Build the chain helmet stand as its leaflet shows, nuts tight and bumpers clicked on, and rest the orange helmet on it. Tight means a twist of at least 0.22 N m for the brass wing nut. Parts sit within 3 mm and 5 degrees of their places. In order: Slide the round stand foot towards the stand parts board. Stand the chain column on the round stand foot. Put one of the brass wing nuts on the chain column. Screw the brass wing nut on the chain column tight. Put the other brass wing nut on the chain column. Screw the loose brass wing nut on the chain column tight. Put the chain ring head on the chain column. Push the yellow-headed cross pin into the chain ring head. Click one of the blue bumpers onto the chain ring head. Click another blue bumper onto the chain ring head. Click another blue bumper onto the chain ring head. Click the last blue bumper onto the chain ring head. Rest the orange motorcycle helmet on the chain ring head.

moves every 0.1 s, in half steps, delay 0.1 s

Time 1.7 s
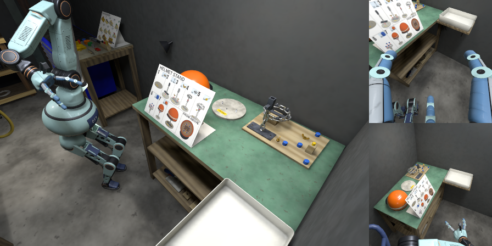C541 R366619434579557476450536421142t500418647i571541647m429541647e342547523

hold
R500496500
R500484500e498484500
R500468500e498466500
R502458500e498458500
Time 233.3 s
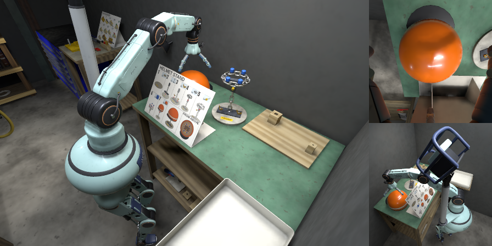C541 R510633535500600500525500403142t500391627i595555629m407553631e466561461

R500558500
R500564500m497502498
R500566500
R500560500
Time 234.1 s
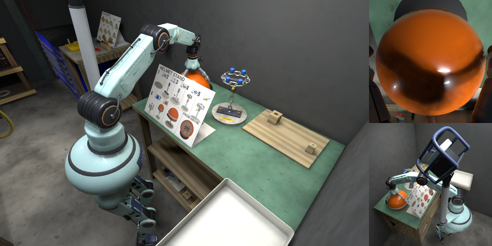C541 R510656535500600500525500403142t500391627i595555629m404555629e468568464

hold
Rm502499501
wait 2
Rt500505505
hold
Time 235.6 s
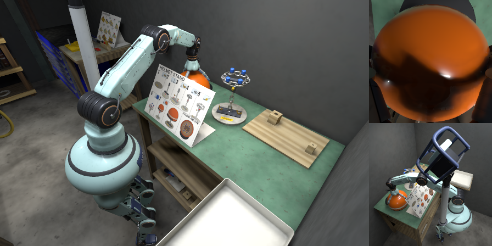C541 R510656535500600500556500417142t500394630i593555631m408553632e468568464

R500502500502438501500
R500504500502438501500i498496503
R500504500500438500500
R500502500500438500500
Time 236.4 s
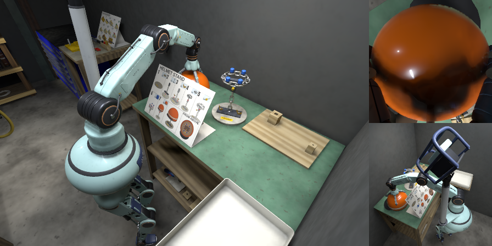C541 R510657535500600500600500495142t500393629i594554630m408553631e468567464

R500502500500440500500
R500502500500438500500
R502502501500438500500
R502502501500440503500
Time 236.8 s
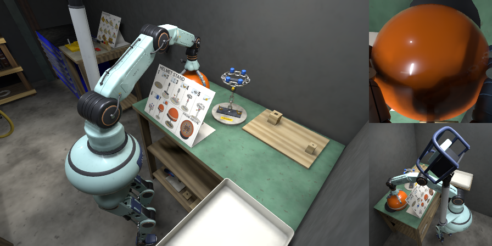C541 R510656535501600500592499539142t500393629i594554630m408553631e468567464

R500502500500446503500
R500502500500454500500t500503502m502499502
R499502502500460500500
R499502502500470500500
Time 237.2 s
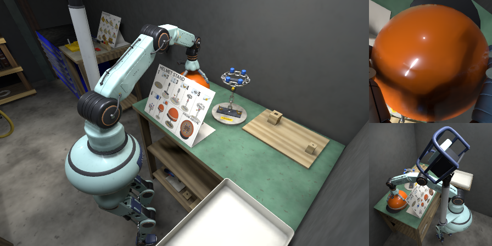C541 R510656535500600500573500568142t500393629i594554630m407553631e468567464

R500502500500482500500i498496503m503499503
R500502500500490500500
hold
hold
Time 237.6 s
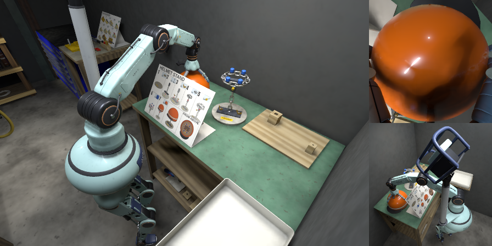C541 R510656535500600500568499574142t500393629i594554630m407554631e468567464

R502504501499492502500
R502504501499486502500
R500502500500480500500
R500502500500476500500
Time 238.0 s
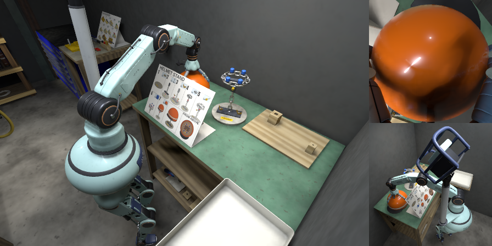C541 R510656535500600500562500579142t500393629i594554630m407553631e468567464

R500502500500470500500
R500502500500466500500
R500502500499468502500
R502502501499472502500
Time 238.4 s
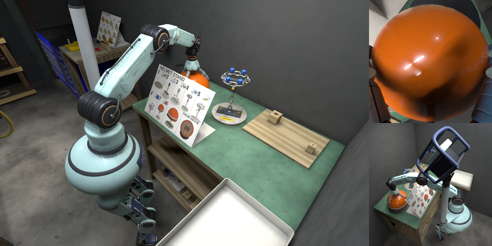C541 R510656535500600500543500590142t500393629i594553630m407554631e468567464

R502504501500478500500
R500504500500484500500i497498503m504498503
hold
hold
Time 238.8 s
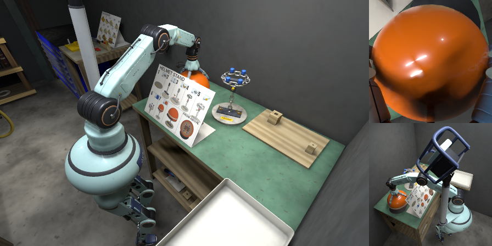C541 R510657535500600500533500594142t500393629i594554630m407553631e468567464

Ri498498502m503499502
Rt500501501i499499501m501500501
R500500500t500499499i501500499m499501499
R500488500t500498499
R500470500
R500440500t500499499
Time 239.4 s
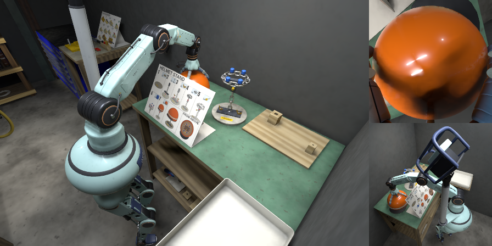C541 R510654535500600500533500594142t500392628i595554630m406554630e467566464

R500418500i501501499m499501499
R497408500
R494408501
R487406500
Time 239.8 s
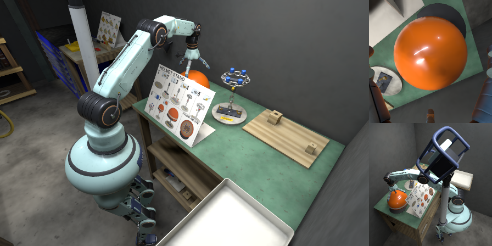C541 R510634535500600501532499595142t500392627i595554629m405555629e465560461

R480406500
R474408500
R472412501
R474428500
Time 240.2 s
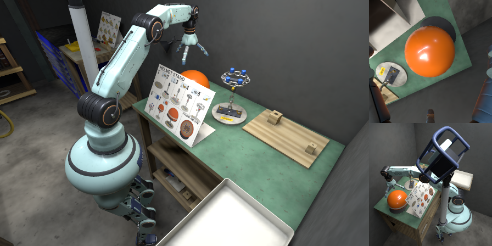C541 R504613535500600500532499595142t500392627i595554629m405555629e461555459

R483450499
R493476499
R497494500
hold
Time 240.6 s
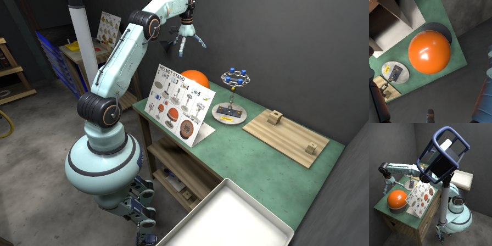C541 R502607535500600500532500595142t500392627i595554629m405555629e460553459

hold
Ri500501500
Rt500503503i497499503m503498503
Rt500511510i489494509m511494509
Rt500520516i481489515m519489515
Rt500522515i479488514m520488514
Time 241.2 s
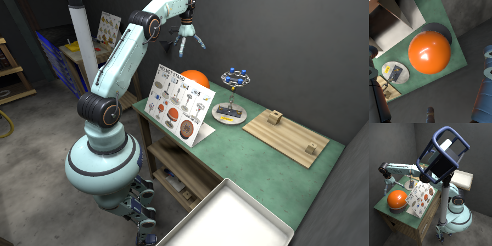C541 R502607535500600500532500595142t500402637i586550637m414550637e460553459

Rt500516510i485491510m515491510
hold
Ri497498502
Rt500501500
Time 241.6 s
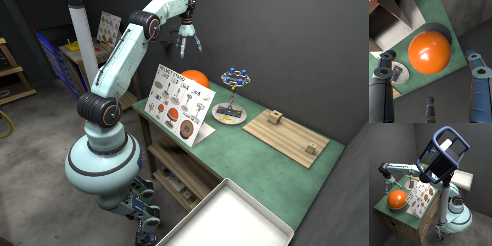C541 R502607535500600500532500595142t500418647i572541647m429541647e460553459

B499500501
B494497509
B484492524
B472487541
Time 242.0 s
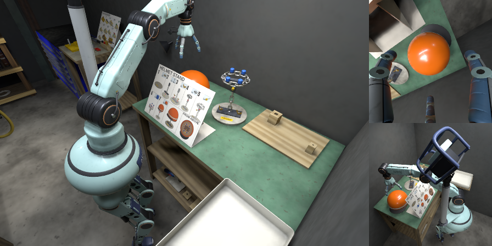C541 R495607536500600500529500596142t500418647i571541647m429541647e455554458

B463483554
B458480562
B457479565
B458480563
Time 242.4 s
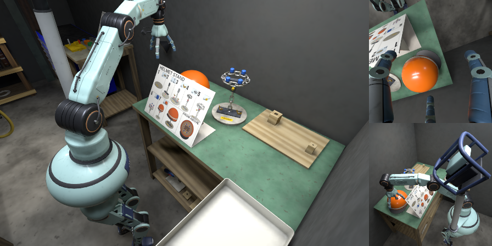C541 R452607534500600500511500599142t500418646i571541647m429541647e428554451

B462482556
B472487542
B482492527
B493497511
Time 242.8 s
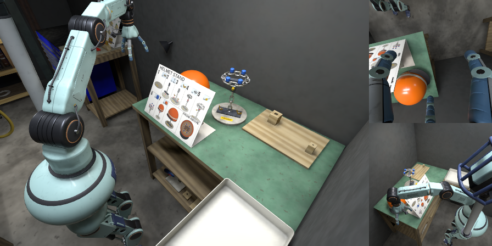C541 R421606527501600501498499600142t500418646i571541647m429541647e408554443

hold
hold
hold
hold
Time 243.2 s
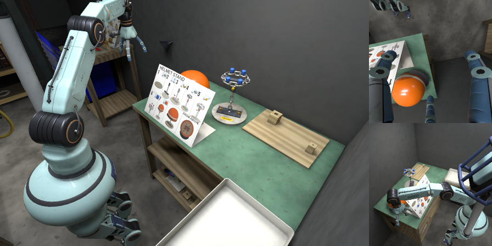C541 R421607528500600500498500600142t500418646i571541647m429541647e408553443

hold
hold
R501500502
hold
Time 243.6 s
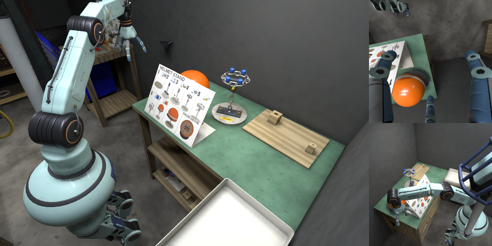C541 R421607528500600500497500600142t500418646i571541647m429541647e408554443

hold
E498498
E481485
E452462
E422438
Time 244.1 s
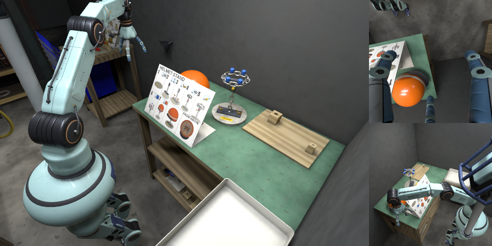C541 R421607528500600500497500600142t500418646i571541647m429541647e408554443

E405424
E409427
E436448
hold
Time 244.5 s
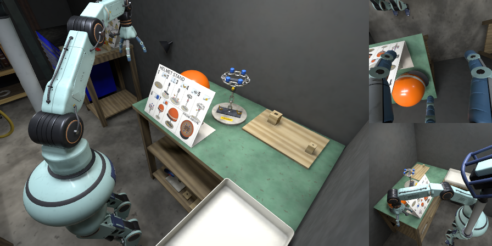C541 R421607528500600500497500600142t500418646i571541647m429541647e408554443

hold
hold
hold
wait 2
R496502507503500502500t500502500i498499500m502499500
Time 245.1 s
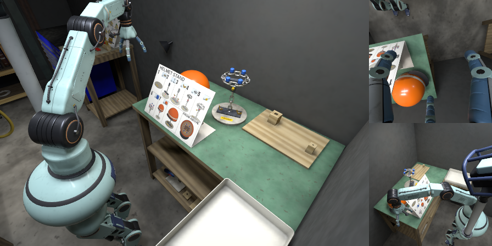C541 R421607528500600500497500600142t500418646i571541647m429541647e408554443

R491504516507500504500t500512500i489494500m510494500
R485508526510498506500t500512500
R478510538516498509500t500510500i491495499m509495499
R471514550523498513500t500507500i491495499m509495499
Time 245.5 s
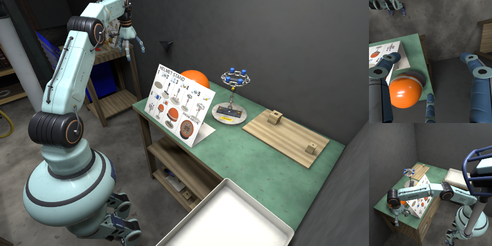C541 R418608533496600506497494600125t500429647i561535647m439535647e408555444

R465516561529498514500t500505500i490494500m509495500
R461516572534498517500t500505500i489494500m510494500
R461516579537500519500t500506500i489494500m510494500
R464516587542504519500t500507500i490494500m510494500
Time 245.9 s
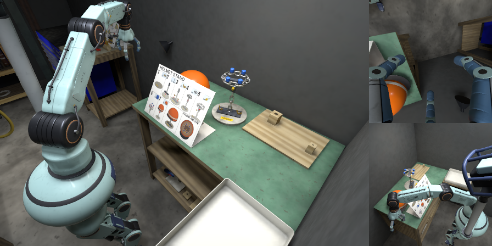C541 R410611547484595527497472596103t500437647i549529647m450529647e407556445

R465514588545508519500t500508500i490494500m510494500
R471510590545512519500t500508500i490494500m510494500
R481506586545514519500t500509500i490494500m511494500
R493504581544520516500t500509500i490494500m511494500
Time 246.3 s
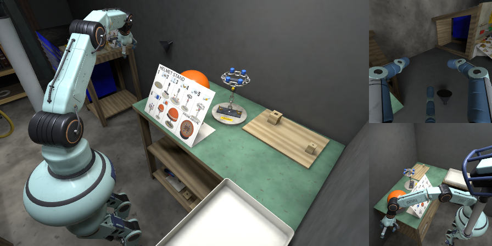C541 R402613567474579556509445583078t500447647i537522647m462522647e407559447

R506504575541526512500t500510500i490494500m511494500
R522506566540532511500t500512500i489494500m511494500
R535510555536536509500t500512500i489494500m511494500
R549514540530540508500t500513500i489494500m511494500
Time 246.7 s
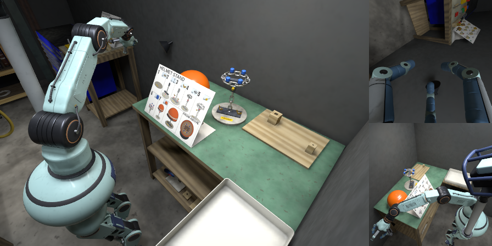C541 R404614584481556580531426559050t500460647i525515647m475515647e407562449

R557520528525544505500t500513500i495497500m505497500
R564526516520546502500t500513500i496498500m504497500
R566528506516548500500t500503499i496497498m505497498
R569534491511550497500t500510495i484491492m516491492
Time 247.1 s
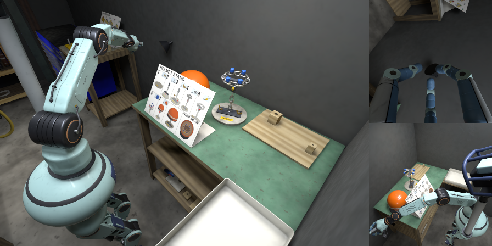C541 R418618590507541591549419533027t500476647i518510647m482510647e406565451

R570542478505548496500t500505498i496498498m505497498
R568548465500548496500t500512497i490494495m510494495
R567550456497548494500t500515494i486492491m514492491
R564556445492548493500t500496502i505503503m495503503
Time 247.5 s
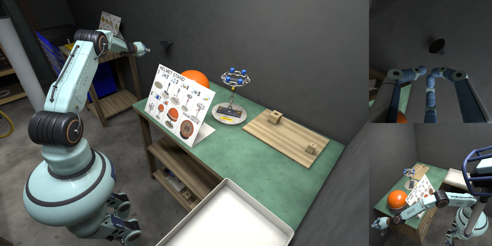C541 R434626585539538584555417512004t500485643i507504642m493504642e404569453

R560558435487548495500t500493505i510507506m489507506
R551558428484546495500m490508505
R543562421480544498500
R536564413475544499500
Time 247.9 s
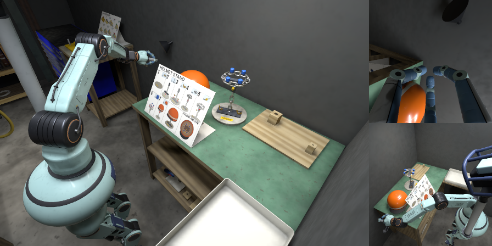C541 R447639570566543562554416501019t500481647i515509646m485508646e403573454

R528562408473542498500
R521558411475538499500
R521554415475536499500
R521552424478532499500
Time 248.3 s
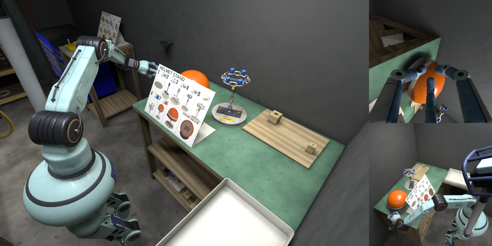C541 R454653550580551532554416501021t500481647i516509647m484510647e402576456

R519550435480528498500
R517546447485522498500
R514542460489516498500
R513538473491512499500
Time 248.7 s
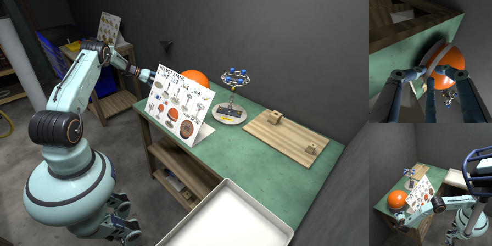C541 R458663536584553510553415502021t500481647i516509647m484510647e403583458

R513536482493508500500
R510528490497504501500
R507520495500502500500
R505514499
